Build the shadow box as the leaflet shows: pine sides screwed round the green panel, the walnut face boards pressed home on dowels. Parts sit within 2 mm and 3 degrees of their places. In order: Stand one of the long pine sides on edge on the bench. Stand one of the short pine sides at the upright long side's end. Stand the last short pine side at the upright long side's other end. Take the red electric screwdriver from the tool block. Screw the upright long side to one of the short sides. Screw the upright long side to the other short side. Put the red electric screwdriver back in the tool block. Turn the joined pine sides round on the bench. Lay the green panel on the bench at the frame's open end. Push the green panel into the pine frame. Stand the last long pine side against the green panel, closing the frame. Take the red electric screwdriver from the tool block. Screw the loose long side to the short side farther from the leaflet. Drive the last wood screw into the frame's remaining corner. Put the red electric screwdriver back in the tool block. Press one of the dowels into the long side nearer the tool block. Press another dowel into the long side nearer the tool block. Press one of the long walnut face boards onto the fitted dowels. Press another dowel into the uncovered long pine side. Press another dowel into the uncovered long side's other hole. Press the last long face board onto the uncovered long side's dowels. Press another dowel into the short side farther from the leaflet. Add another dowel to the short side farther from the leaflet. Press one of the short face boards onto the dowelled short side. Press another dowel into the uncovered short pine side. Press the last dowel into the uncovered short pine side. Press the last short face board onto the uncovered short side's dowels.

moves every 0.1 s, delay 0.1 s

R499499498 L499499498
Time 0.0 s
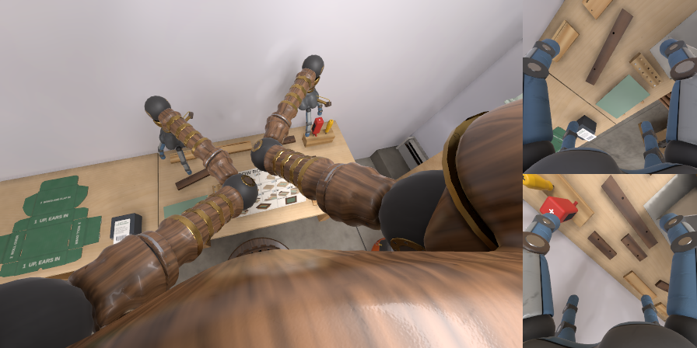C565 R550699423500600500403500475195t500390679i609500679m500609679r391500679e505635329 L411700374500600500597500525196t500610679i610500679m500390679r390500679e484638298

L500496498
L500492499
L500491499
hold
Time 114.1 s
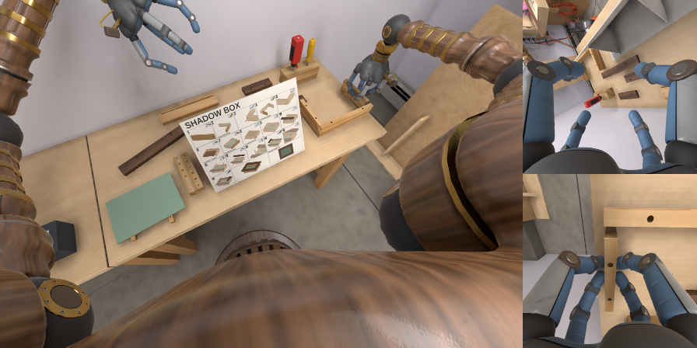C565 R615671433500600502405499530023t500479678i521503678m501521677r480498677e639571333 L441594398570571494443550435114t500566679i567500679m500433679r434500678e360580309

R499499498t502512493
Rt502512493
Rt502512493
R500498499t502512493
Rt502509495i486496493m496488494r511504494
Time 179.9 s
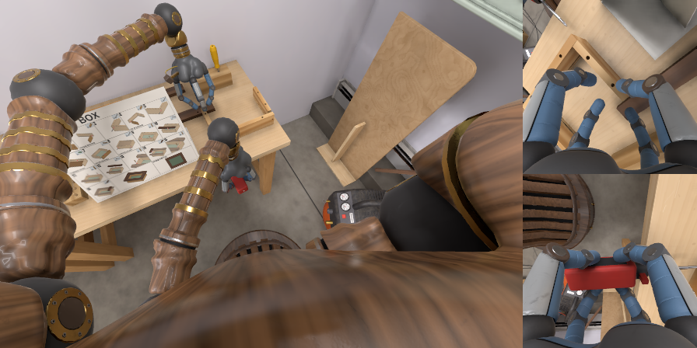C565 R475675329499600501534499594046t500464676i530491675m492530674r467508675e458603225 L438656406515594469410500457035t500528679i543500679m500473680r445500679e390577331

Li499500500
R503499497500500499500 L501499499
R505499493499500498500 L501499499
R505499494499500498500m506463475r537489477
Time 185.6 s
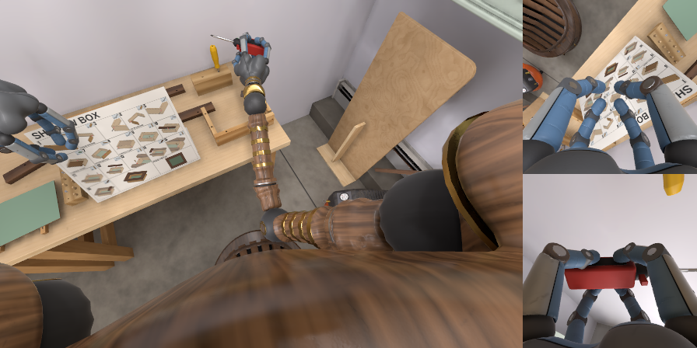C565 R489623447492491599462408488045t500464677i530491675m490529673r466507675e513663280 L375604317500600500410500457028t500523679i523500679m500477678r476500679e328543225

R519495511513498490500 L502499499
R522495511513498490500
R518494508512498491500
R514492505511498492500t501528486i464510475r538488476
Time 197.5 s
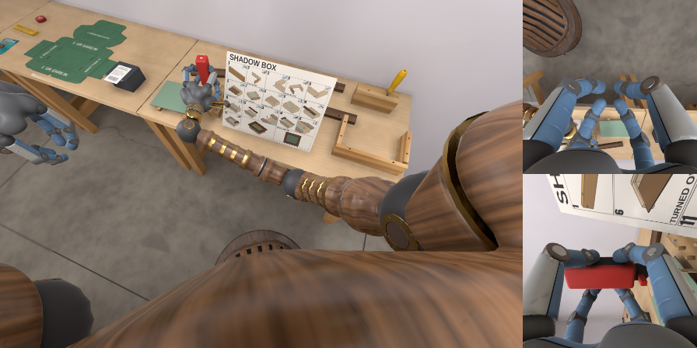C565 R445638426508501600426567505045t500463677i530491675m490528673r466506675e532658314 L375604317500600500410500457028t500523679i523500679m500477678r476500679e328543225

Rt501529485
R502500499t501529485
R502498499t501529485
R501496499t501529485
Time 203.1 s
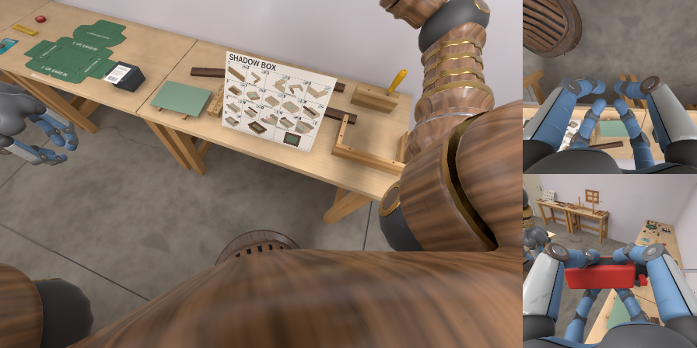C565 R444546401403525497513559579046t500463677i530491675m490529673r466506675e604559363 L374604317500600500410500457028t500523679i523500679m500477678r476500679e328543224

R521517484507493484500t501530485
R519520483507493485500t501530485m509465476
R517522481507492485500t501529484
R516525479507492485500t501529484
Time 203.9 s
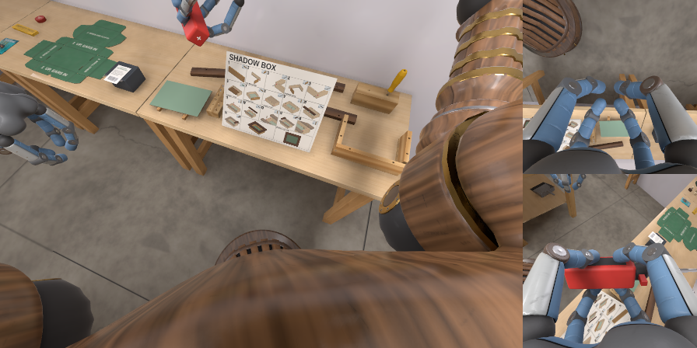C565 R460569384428568487514533593045t500464677i530491675m490529673r466506675e608543359 L374604317500600500410500457028t500523679i523500679m500477678r476500679e328543224

R522521483507492485500t501529485e497479497
R524521484507491485500t501529485e496480497
R525520486506491484500t501529485
R526519487506491484500t501529485
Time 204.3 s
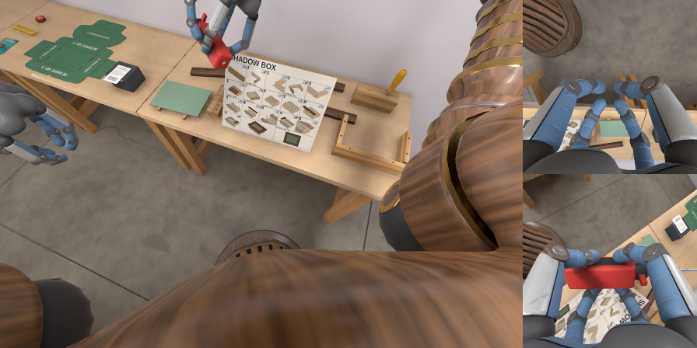C565 R470578378444582487509522597045t500464677i530491675m490529673r466506675e608536357 L374604317500600500410500457028t500523679i523500679m500477678r476500679e328543224

R527518487506491485500t501529485
R528517487506492485500t501529485
R530517488507492484500t501529485
R530516489506492484500t501529485
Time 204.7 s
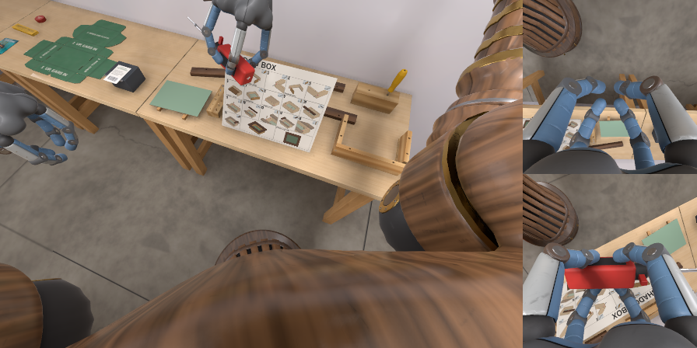C565 R484589373470595490499510600045t500464677i530491675m490529673r466506675e607526355 L374604317500600500410500457028t500523679i523500679m500477678r476500679e328543224

R531515490506492484500t501529485e494497502
R531515490506492484500t501529485e494502504
R529514491505492485500t501529485e494494501
R525511492504493488500t501529485e494494501
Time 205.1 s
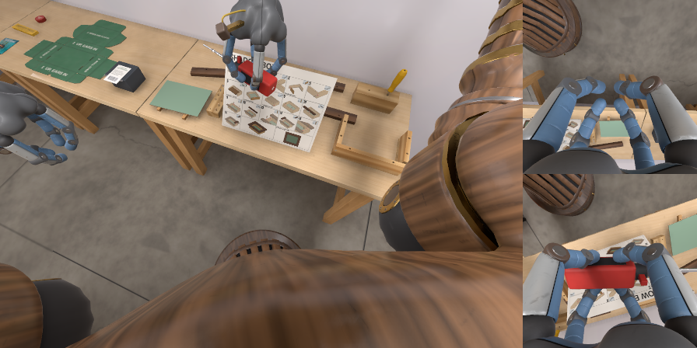C565 R498596369493600496488503599045t500464677i530491675m490529673r466506675e606523354 L374604317500600500410500457028t500523679i523500679m500477678r476500679e328543224

R517507494503496492500t501529485e496502503
R508503497502498496500t501529485e496505504
Rt502529485
R501498499t502529485
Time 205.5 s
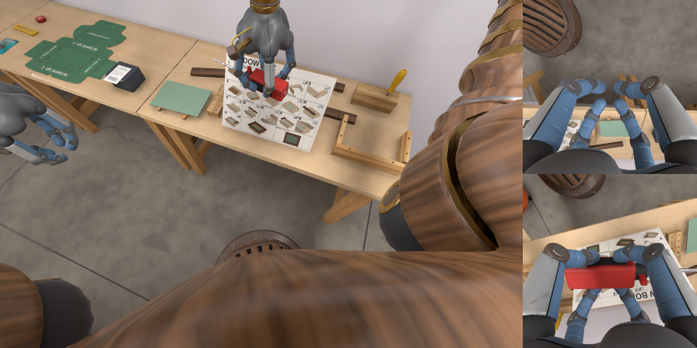C565 R502599368501600500483500599045t500464677i530491675m490529673r466506675e605524355 L374604317500600500410500457028t500523679i523500679m500477678r476500679e328543224

Rt502529485
Rt502529485 B500500499
Rt502529485 B500500494
Rt502529485 B501500486
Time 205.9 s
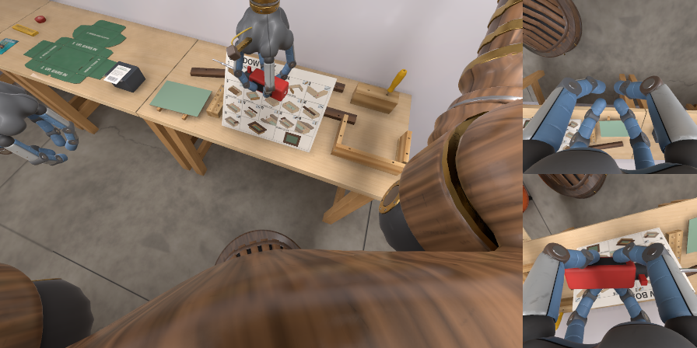C565 R502598368501600500484501599045t500464677i530491675m490529673r466506675e605524355 L374604317500600500410500457028t500523679i523500679m500477678r476500679e328543224

Rt502529485 B502499478
Rt502529485 B502499472
Rt502529485 B502499465
Rt502529484r538487474 B503499458
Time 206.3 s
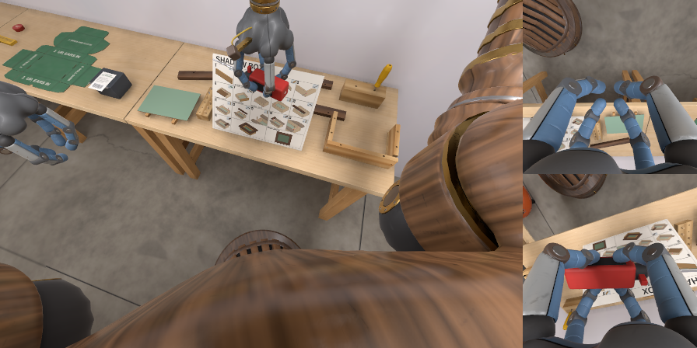C565 R502599368501600499484501599045t500464677i530491675m490529673r466506675e605524355 L374604317500600500410500457028t500523679i523500679m500477678r476500679e328543224

Rt502529484 B503498451
Rt502529485 B503498445
Rt502529485 B504498440
Rt502529485 B504498435
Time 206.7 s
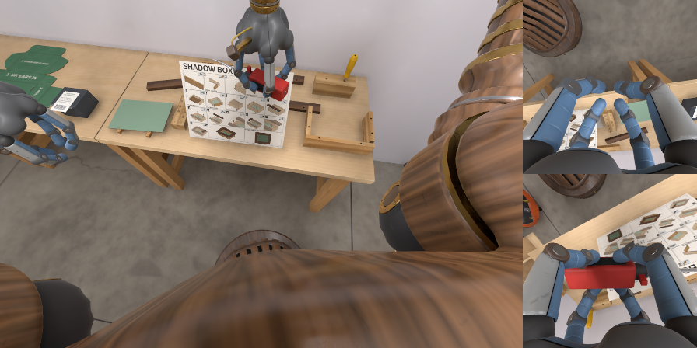C565 R502598368501600500484501599045t500464677i530491675m490529673r466506675e602524357 L374604317500600500410500457028t500523679i523500679m500477678r476500679e328543220

Rt502530484 B504498430
Rt502530484 B505498427
Rt502529484 B505497424
Rt502529485 B505497421
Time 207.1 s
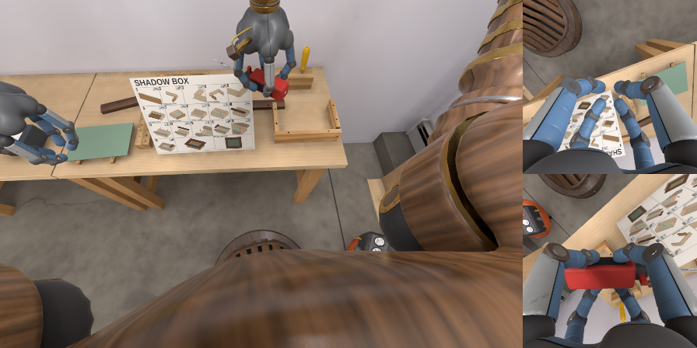C565 R502598368501600499484501599045t500464677i530491675m490529673r466506675e605524355 L374604317500600500410500457028t500523679i523500679m500477678r476500679e328543224

Rt502529485i464510476 B505497419
Rt502530485 B505497418
Rt502530484 B505497418
Rt502529484 B505498418
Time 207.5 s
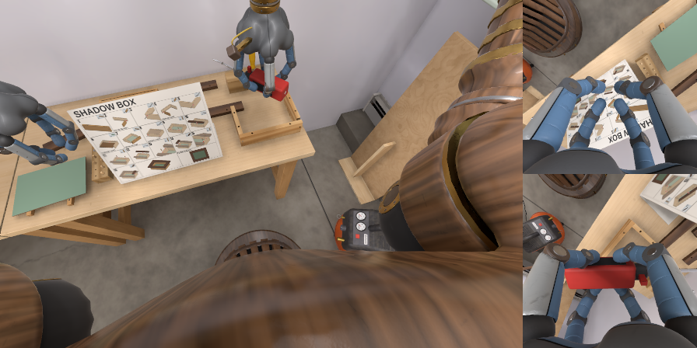C565 R502599368501600499484501599045t500464677i530491675m490529673r466506675e601524358 L374604317500600500410500457028t500523679i523500679m500477678r476500679e328543218

Rt502530484 B505498419
Rt502530484 B505497421
Rt502530484 B505497424
Rt502530484 B505497427
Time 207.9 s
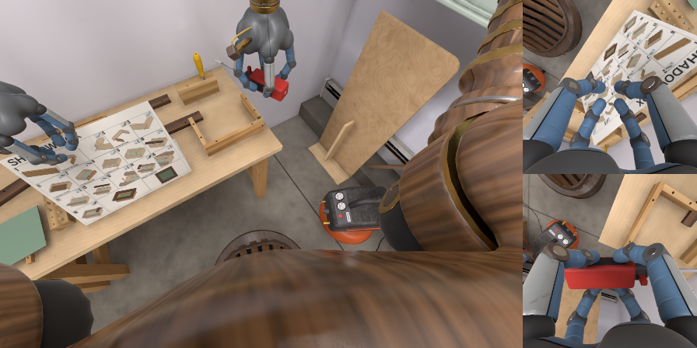C565 R502598368501600499484501599045t500464677i530491675m490529673r466506675e605524355 L374604317500600500410500457028t500523679i523500679m500477678r476500679e328543224

Rt502530484 B504498430
Rt502530484 B504498434
Rt502530484 B504498439
Rt502530484 B503498445
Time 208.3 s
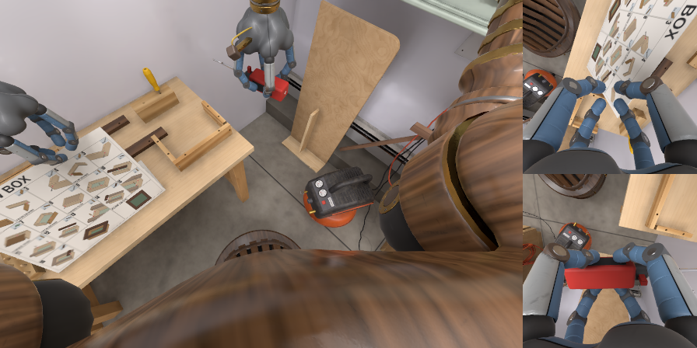C565 R502598368501600499484501599045t500464677i530491675m490529673r466506675e602524357 L374604317500600500410500457028t500523679i523500679m500477678r476500679e328543219

Rt502530484 B503499451
Rt502530484 B503499457
Rt502530484 B502499464
Rt502530484 B502499471
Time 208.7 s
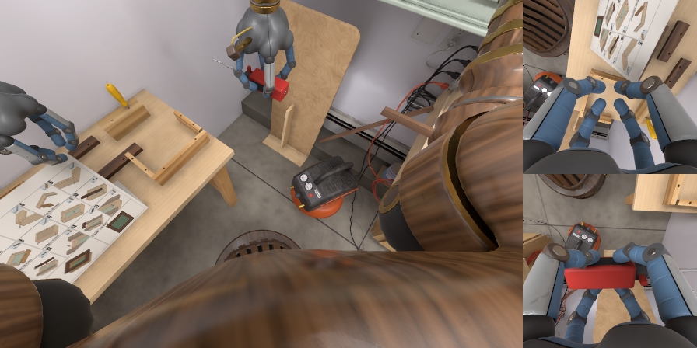C565 R502599368501600499484501599045t500464677i530491675m490529673r466506675e605524355 L374604317500600500410500457028t500523679i523500679m500477678r476500679e328543224

Rt502530484 B502499478
Rt502530484 B501499485
Rt502530484
Rt502530484
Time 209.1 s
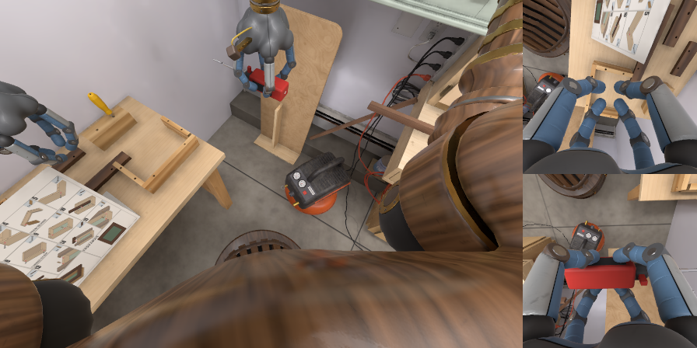C565 R502599368501600499484501599045t500464677i530491675m490529673r466506675e605524355 L374604317500600500410500457028t500523679i523500679m500477678r476500679e328543224

Rt502530484
Rt502530484
Rt502530484
Rt502530484
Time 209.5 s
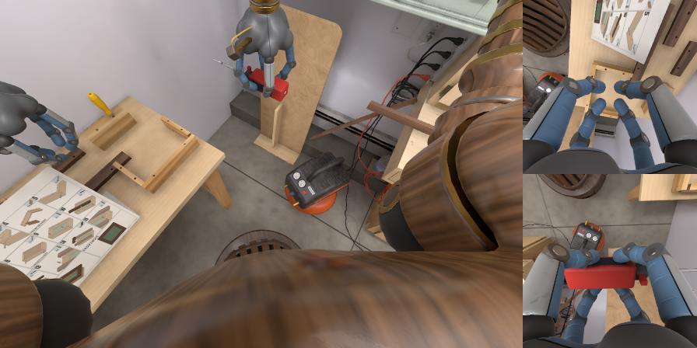C565 R502598368501600500484501599045t500464677i530491675m490529673r466506675e605524355 L374604317500600500410500457028t500523679i523500679m500477678r476500679e328543224

Rt502530484
Rt502530484
Rt502530484
Rt502530484
Rt502530484 Lt500502500i502500499m500498500r499500500
Rt502530484 L504503505500497500500t500507500i507500499m500493500r493500500
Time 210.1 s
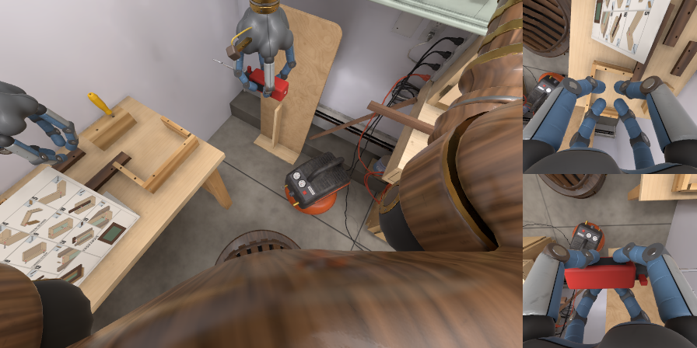C565 R502598368501600500484501599045t500464677i530491675m490529673r466506675e605524355 L374604317500600500410500457029t500524679i524500679m500476678r476500679e328543224

Rt502530484 L508508514500492500500t500512500i512500500m500488500r488500500
Rt502530484 L513514524500487500500
Rt502530484 L516517530500484500500
Rt502530484 L517519532500483500500e502503543
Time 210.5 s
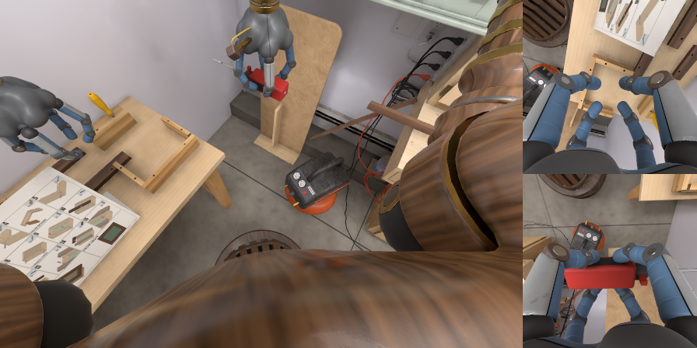C565 R502599368501600500484501599045t500464677i530491675m490529673r466506675e605524355 L379610327500600499419500441051t500536679i535500679m500465678r465500679e328544236

Rt502530484 L517519533501483501500e503501541
Rt502530484 L518519532501482501500
Rt502530484 L517519532501482500500
Rt502530484 L517519533501482500500
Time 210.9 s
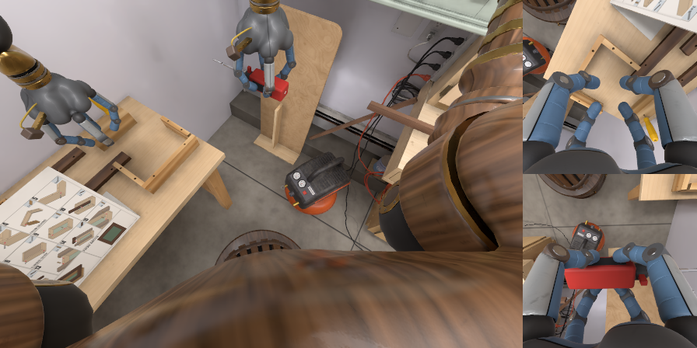C565 R502599368501600500484501599045t500464677i530491675m490529673r466506675e605524355 L386619341500600499438499421052t500536679i536500679m500464678r464500679e330546254

Rt502530484 L517520533501483500500
Rt502530484 L517520532501483500500e510510538
Rt502530484 L517519532501482500500e512510538
Rt502530484 L517519532501482500500e513511537
